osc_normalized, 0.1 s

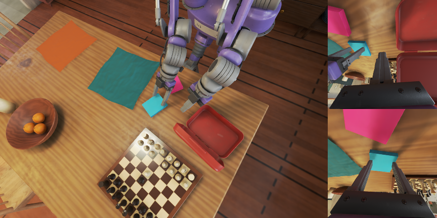R 516 47 38, 49 -10 -87, 18 98 -1, 56. L 500 186 91, 45 -28 -85, 24 95 -19, 0. Camera 672 336 711, -18 -32 -93, -64 75 -14

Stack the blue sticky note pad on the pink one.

[0.008, -0.015, 0.002, -0.011, 0.017, 0.099, -0.45, 0.000, 0.000, 0.000, 0.000, 0.000, 0.000, 1.00]
